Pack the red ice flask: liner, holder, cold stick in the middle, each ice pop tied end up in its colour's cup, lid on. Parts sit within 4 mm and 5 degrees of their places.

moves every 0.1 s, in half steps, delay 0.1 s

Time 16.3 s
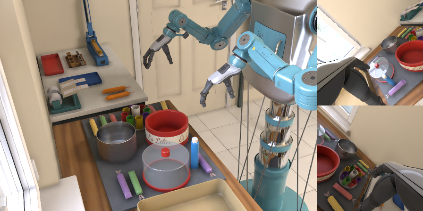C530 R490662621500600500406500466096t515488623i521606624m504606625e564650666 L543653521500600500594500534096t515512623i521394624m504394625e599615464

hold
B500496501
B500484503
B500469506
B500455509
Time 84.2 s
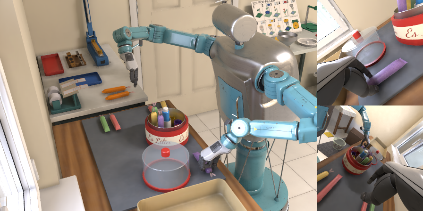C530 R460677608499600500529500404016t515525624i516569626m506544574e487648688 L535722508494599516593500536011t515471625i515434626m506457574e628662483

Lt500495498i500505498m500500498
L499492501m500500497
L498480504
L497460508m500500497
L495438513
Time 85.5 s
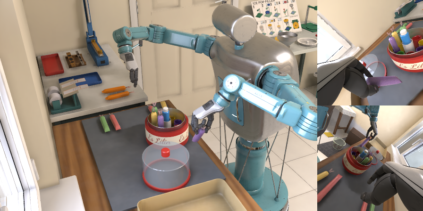C530 R460677608499600500529500404016t515525624i516569626m506544574e487648688 L529686523495600501597505525010t515470624i515435625m506456568e609653480

L475434564467524500500e397444522
L472442570467524500500e394438536
L469454575469522499500e395438549
L468466583468522498500e396436562
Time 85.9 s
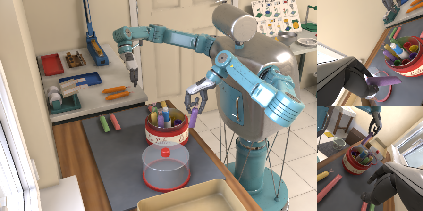C530 R460677608499600500529500404016t515525624i516569626m506544574e487647688 L524671535494597478599508507010t515470624i515435625m506456568e587641485

L466474587466524499500e400440575
L465478591467524500500e410444582
L465486591467524500500e425440593
L463498589469522499500e439440599
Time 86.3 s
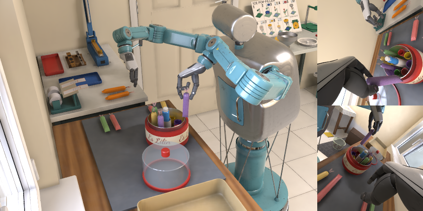C530 R460677608499600500529500404016t515525624i516569626m506544574e487648688 L516665552489590457599507489010t515470624i515435625m506456568e566628500

L468504580473520501500e451456588
L477508560479516501500
L488506536487510501500
hold
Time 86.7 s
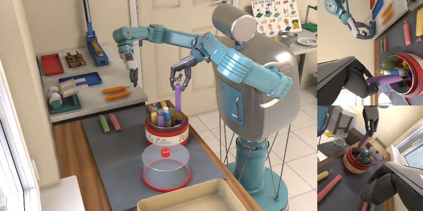C530 R460677608499600500529500404016t515525624i516569626m506544574e487648688 L510665568482579441597502474010t515470624i515435625m506456568e555619518

hold
hold
L500500500
L500504500
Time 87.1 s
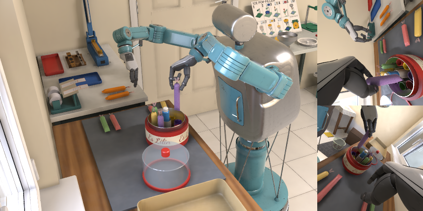C530 R460677608499600500529500404016t515525624i516569626m506544574e487648688 L509665570481578440596502473010t515470624i515435625m506456568e554619520

L501516499
L503532500
L503552500
L500564500
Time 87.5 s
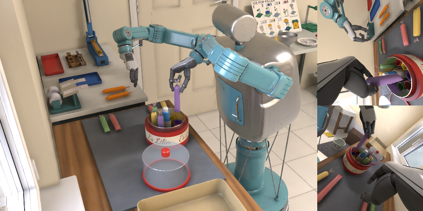C530 R460677608499600500529500404016t515525624i516569626m506544574e487648688 L509669570481578440596502473010t515470624i515435625m506456568e553620520

L500560500
L500550500
L500552497e487520501
L499558496e487520501
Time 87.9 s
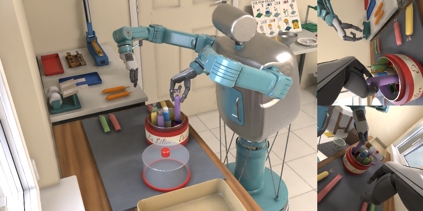C530 R460677608499600500529500404016t515525624i516569626m506544574e487648688 L509680570481578440596502473010t515470624i515435625m506456568e548626520

L499552496e486524505
L499536499
L501524501
L500516500
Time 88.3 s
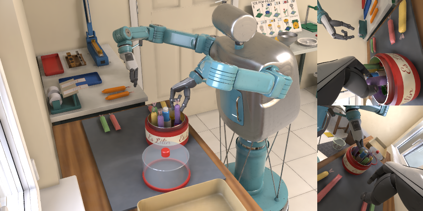C530 R460677608499600500529500404016t515525624i516569626m506544574e487647688 L509691569481578440596502473010t515470624i515435625m506456568e546631521

hold
hold
hold
R494506500500506497500t500498500i500501499 Lt500498500i500502500
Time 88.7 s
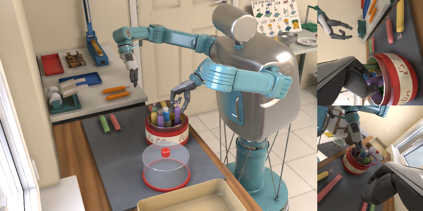C530 R460677608499600500529500404016t515525624i516569626m506544574e487648688 L509693569481578440596502472010t515470624i515435625m506456568e545632521

R487512498500514497500 L500498500t499500500i500501500
R476520498500526497500 Lt500501500i500499500
R469526496497534497500 L500494500t500502500i500498500
R463530496497538497500 L501478501t500502500i500497500
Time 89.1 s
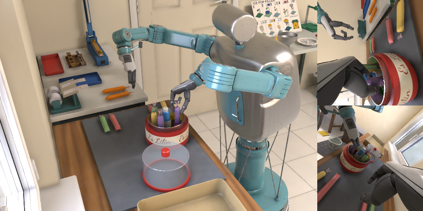C530 R458679608501600500522500402018t515523624i516569625m506544574e487648689 L509693569481578440596502472011t515471625i515434625m506456568e545632521

R463532496499538496500 L501460504
R463530496497538494500 L504438502501502499500t500503500i500499500m500500502
R463530496496538496500 L506424495504506496500m500501503
R463532496497538497500e500500503 L508444468509514492500m500501504
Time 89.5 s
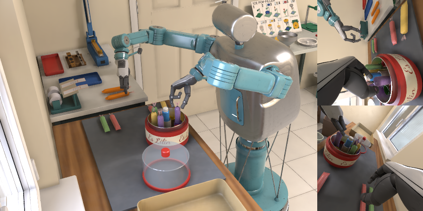C530 R450686607504600497491498400019t515523624i516570625m506544574e487651690 L509685569481578441596502472014t515473625i515431625m506456568e547628520

R465532495497538497500 L509474439515522486500
R463530493499538496500 L509492422517528484500m500500502e594534384
R465530495499538496500 L509496420519530482500m500499502
R465530498497538497500 L511498421519530482500
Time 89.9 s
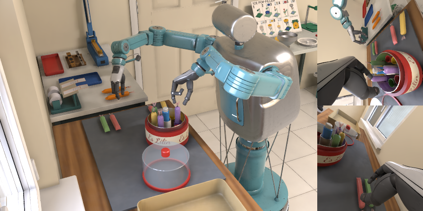C530 R442693606506600494464497407019t515523624i516570625m506544574e487652690 L511678559480585451591497458016t515475625i515431625m506458572e562630502

R463530496497538497500 L511498421519528482500
R463532496499538496500 L509498420517528484500
R463530496499538496500 L509498420519530485500m500500501
R463530496497540497500 L509500420519530485500
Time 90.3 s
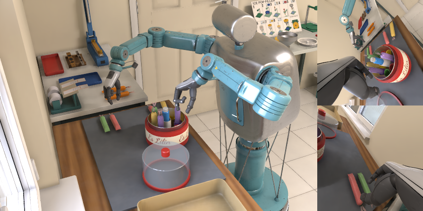C530 R436698605507599491443497418019t515523624i516570625m506544574e487653688 L513677545483592465581494442016t515475625i515431625m506457574e583641486

R463530496497540497500e495498480 L508498418517530484500
R465532495497538497500e494498476 L507500420518530481500
R463530496497538497500 L508500421519530482500
R466532496499538496500 L509500422517530484500
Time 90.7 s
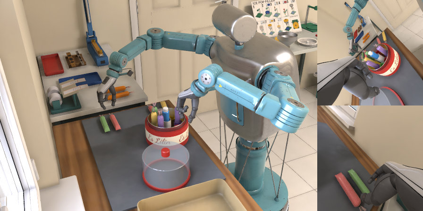C530 R427705604507599487420498440019t515523624i516570625m506544574e485653684 L516677527489598484564495423016t515475625i515431625m507457574e594648482

R466530496499536496500 L508498427516528485500
R473522498497530497500 L506498442513522488500
R482514498499520499500 L503500462509516492500e489498502
R492508500500510500500 L502500482504508496500
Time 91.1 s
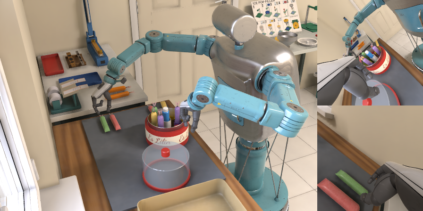C530 R420711603507598484407500462019t515523624i516570625m506544574e484655678 L518677512498600498548499412016t515475625i515431625m507457574e593652481

hold
hold
hold
R500510500
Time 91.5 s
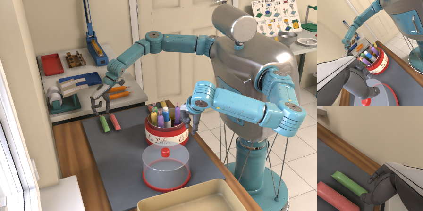C530 R419712603506598484406500466019t515523624i516570625m506544574e484655677 L518677510500600500544501410016t515475625i515431625m507457574e592651482

R500522500
R500538500
R500544500
R500538500
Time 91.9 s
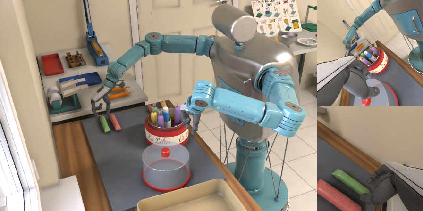C530 R419716603506598484406500466019t515523624i516570625m506544574e484657676 L518677510500600500544500410016t515475625i515431625m507457574e592651482

R500524500e500504494
R500512500
hold
hold
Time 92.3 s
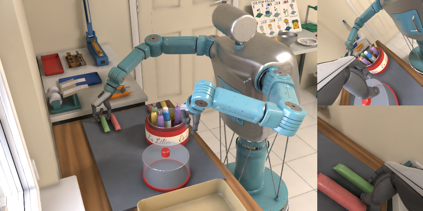C530 R419722603506598483406500466019t515523624i516570625m506544574e484659675 L518677510500600500544500410016t515475625i515431625m507457574e592651482

hold
hold
R500498500
Rt500503500i499499500
Rt500505500i499497500
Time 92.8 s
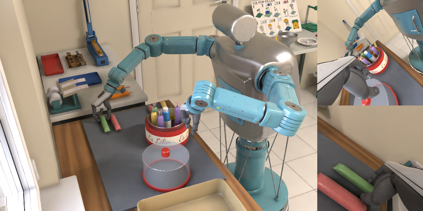C530 R419722603506598484406500466019t515523624i516570625m506544574e484659675 L518677510500600500544500410016t515475625i515431625m507457574e592651482

Rt500505500
Rt500505500i500496500
Rt500504500i500496500
Rt500504500
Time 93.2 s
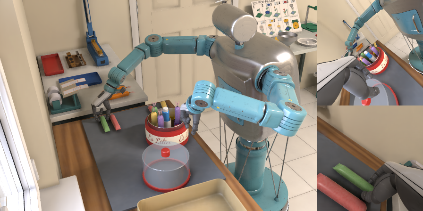C530 R419722603506598484406500466012t515528624i515567625m506544574e484659675 L518677510500600500544500410016t515475625i515431625m507457574e592651482

Rt500501500i501500500
Rt500503499i501497499m500500498
R500498500m500500497
R500488497t500504499i500495499
R502470496m500500497
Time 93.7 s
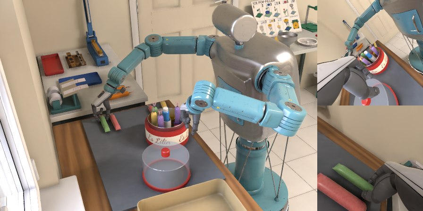C530 R419722603506598484406500466010t515530624i516566625m507544573e484659675 L518677510500600500544500410016t515475625i515431625m507457574e592651482

R505448490m500500497
R506428483
R511412471500498500500
R520404460501498501500e502450479
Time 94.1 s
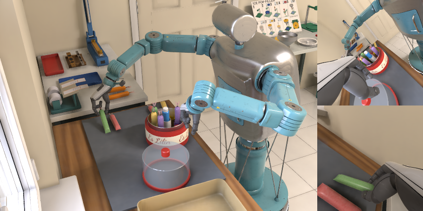C530 R420712601506598484406500466010t515529624i515565625m507544569e484655675 L518677510500600500544500410016t515475625i515431625m507457574e592651482

R537406454507494504500e506446480
R554412455511488509500e508446482
R568418455515484513500e512442483
R575422454518482516500
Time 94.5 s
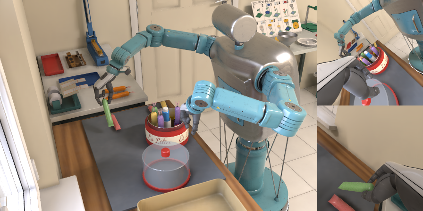C530 R429691591502599489408497460010t515529624i515565625m507544569e485644671 L518677510500600500544500410016t515475625i515431625m507457574e592651482

R578426454521482516500
R579426453521482516500
R581428454521480516500
R582430453521480516500e528442457
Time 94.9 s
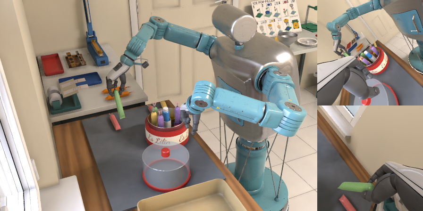C530 R445675582490599503415493448010t515529624i515565625m507544569e488633666 L518677510500600500544500410016t515475625i515431625m507457574e592651482

R584432452521482516500e534440452
R585434453519482518500
R586434452518480516500
R585436453519480515500
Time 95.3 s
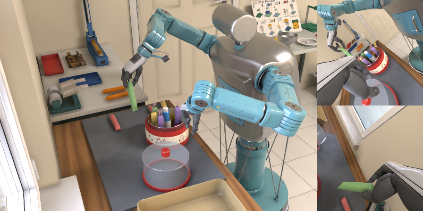C530 R462661573476596515424491436010t515529624i515565625m507544569e494621656 L518677510500600500544500410016t515475625i515431625m507457574e592651482

R585434450521482516500
R586438452521482516500e557456441
R586450452519482518500e558462442
R589468452518480516500
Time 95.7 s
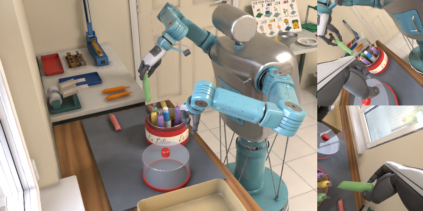C530 R477649564464590524433493426010t515529624i515565625m507544569e504612644 L518677510500600500544500410016t515475625i515431625m507457574e592651482

R591498450519480515500e539500436
R586520452519482515500e525524430
R563526462514488512500t501504499i500497500m500500499e517524445
R540518479507492507500e514512465
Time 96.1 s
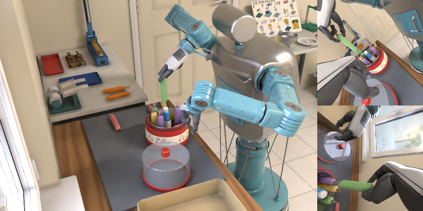C530 R497647553449580530446498416010t515529624i515565625m507544569e513611630 L518677510500600500544500410016t515475625i515431625m507457574e592651482

R523510489504496504500
R514508492503496503500
R506504495
hold
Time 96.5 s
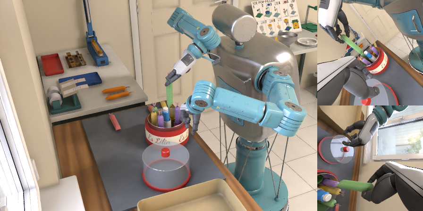C530 R502650550445578531449498414010t516530624i515566626m507544568e516612625 L518677510500600500544500410016t515475625i515431625m507457574e592651482

hold
hold
R500500500
R501510501
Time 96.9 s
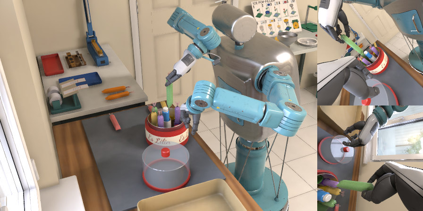C530 R502649550445578531449498414010t516530624i515566626m507544568e516612625 L518677510500600500544500410016t515475625i515431625m507457574e592651482

R503528500
R503552500
R501576499
R500592500e471548484
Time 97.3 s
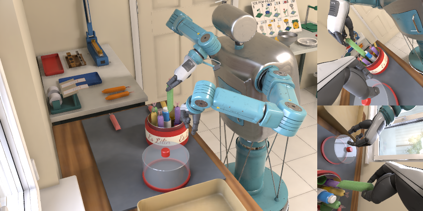C530 R502655551445578531449498414010t516530624i515566626m507544568e514614625 L518677510500600500544500410016t515475625i515431625m507457574e592651482

R500596500e464566479
R500586500e467566482
R501568501e478552485
R501558501e479550489
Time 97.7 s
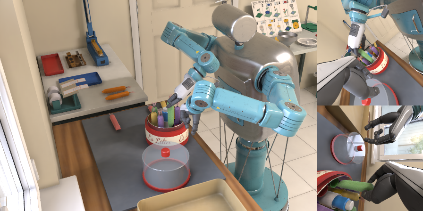C530 R502676551445578531449498414010t516530624i515566626m507544568e508626621 L518677510500600500544500410016t515475625i515431625m507457574e592651482

R498560504e479558489
R497562503e479560492
R497550503e485548495
R499538501e492536494
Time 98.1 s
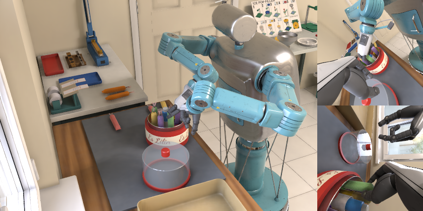C530 R502688551445578531449498414010t516530624i515566626m507544568e503637619 L518677510500600500544500410016t515475625i515431625m507457574e592651482

R500524500e496524496
R500514500e497518497
hold
hold
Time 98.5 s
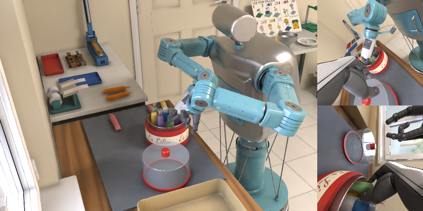C530 R502693551445578531449498414010t516530624i515566626m507544568e502644618 L518677510500600500544500410016t515475625i515431625m507457574e592651482

Rt499503500i501495499
hold
Rt500502500i501497499
Rt500501500i500499500
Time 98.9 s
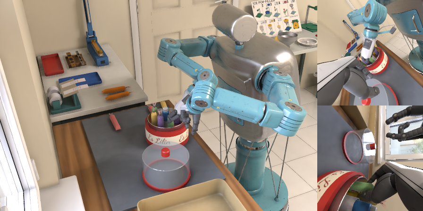C530 R502693551445578531449498414010t515529625i515565626m507544568e502644619 L518677510500600500544500410016t515475625i515431625m507457574e592651482

R500498500t501500499i500501500
Rt501499499i500502500
R500494500t501498500i500503500
R503480500t500497500i500503500
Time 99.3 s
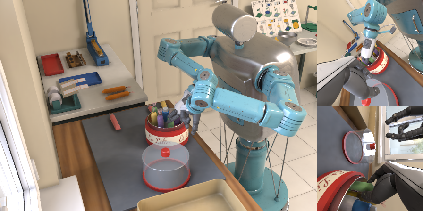C530 R502693551445578531449498414012t516529624i515567626m507544568e502644619 L518677510500600500544500410016t515475625i515431625m507457574e592651482

R504460499
R507434504499504499500m500500502
R505420520499508499500t500499500m500500505e508442517
R497434552496518496500e503424538 Le500500500
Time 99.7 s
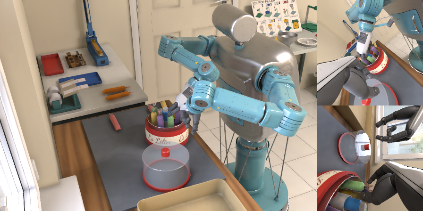C530 R503682552446578531447498415016t516526624i515569626m507544569e502640619 L518677510500600500544500410016t515475625i515431625m507457574e592651482

R492462585492528494500i500499500m500499503e488436558
R489494599489534491500m499500502e481456562
R487522597489536491500t500499500e485460560
R486546593489536491500e496458554
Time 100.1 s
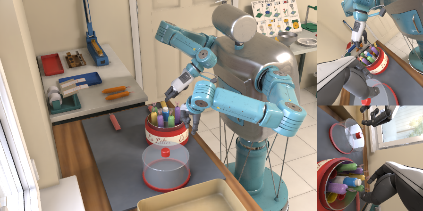C530 R501677569457583536432496427015t516526624i515569626m506543573e501627630 L518677510500600500544500410016t515475625i515431625m507457574e592651482

R489562590490536490500e490476548
R489572587490536490500m500500501e478506540
R488574586490536490500e469528537
R488576586489536491500e463538543
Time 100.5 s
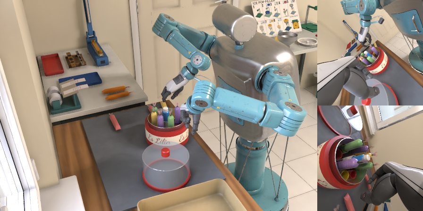C530 R500688586470587538417495445016t515525624i515569626m506543574e498623640 L518677510500600500544500410016t515475625i515431625m507457574e592651482

R488574586489536491500e472528543
R489574585489536491500e480514543
R489568582489534491500e480522546
R491556563493526493500e479528539
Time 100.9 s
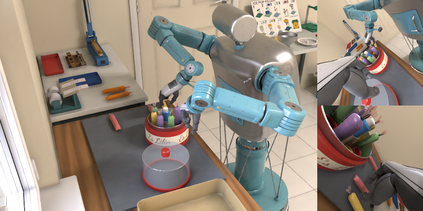C530 R498706606487593536404498471016t515525624i515569626m506543574e492628649 L518677510500600500544500410016t515475625i515431625m507457574e592651482

R493538542495518494500e486522529
R498518521497510497500e494510514
Re498506504
hold
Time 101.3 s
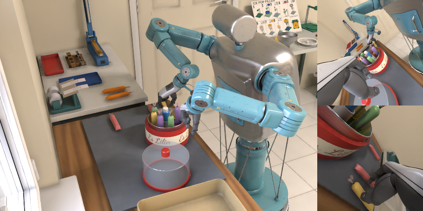C530 R497713614494594533402500482016t515525624i515569626m506543574e489633656 L518677510500600500544500410016t515475625i515431625m507457574e592651482

hold
hold
hold
R500522500t500498500i500501500
R500544503
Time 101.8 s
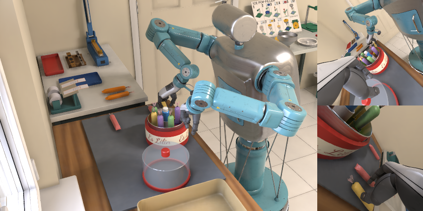C530 R497713614494594534402500482016t515525624i515569626m506543574e489633656 L518677510500600500544500410016t515475625i515431625m507457574e592651482

R500550503501498501500
R500540500
R500522500
R500508500
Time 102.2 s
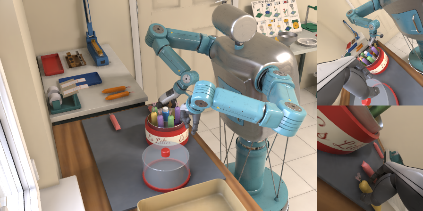C530 R497721614494594534402500482019t515523624i515570626m506543574e487639653 L518677510500600500544500410016t515475625i515431625m507457574e592651482

hold
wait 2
Rt500505500i500494500
hold
Rt500505500i500493500
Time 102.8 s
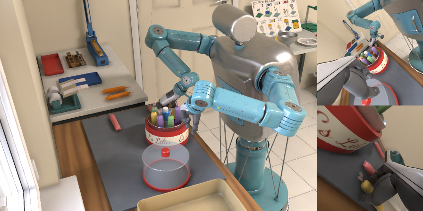C530 R497722614493594534402500482018t515524624i515569626m506543574e487640652 L518677510500600500544500410016t515475625i515431625m507457574e592651482

Rt500505500i500493500
Rt500502500i500495499
Rt500504499i500495498m500500499
R500494503m500500497
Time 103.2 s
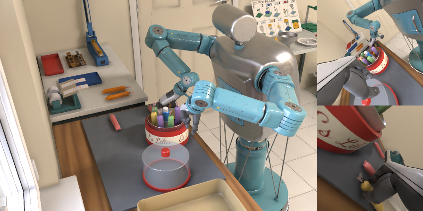C530 R497722614493594534402500481011t515527625i515564626m506543574e487640652 L518677510500600500544500410016t515475625i515431625m507457574e592651482

R498482504
R498462507t500504499m500500497
R498442510m500500497e510454529
R497424520
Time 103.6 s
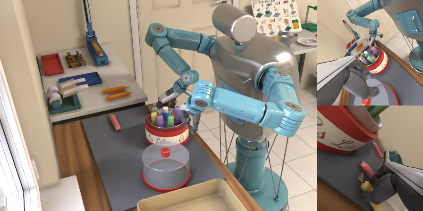C530 R497720615494594534402500482011t515527624i515563625m506543572e487637655 L518677510500600500544500410016t515475625i515431625m507457574e592651482

R495412532
R495408524496500498500
R499412499486500497500
R504416469476498495500
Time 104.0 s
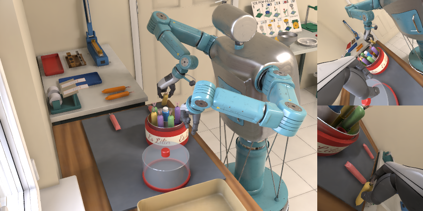C530 R496701620494594532402500481011t515527624i515563625m506544569e491626667 L518677510500600500544500410016t515475625i515431625m507457574e592651482

R507422444469498493500e519470526
R508424429466498493500
R509426422463496493500
R511426424462496492500
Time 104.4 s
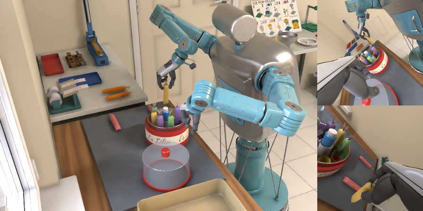C530 R497686611497599515402500480011t515527624i515563625m506543569e495620674 L518677510500600500544500410016t515475625i515431625m507457574e592651482

R509426425462496492500
R508432424462498495500
R511444421462498495500e502494484
R509464428466496493500e501498483
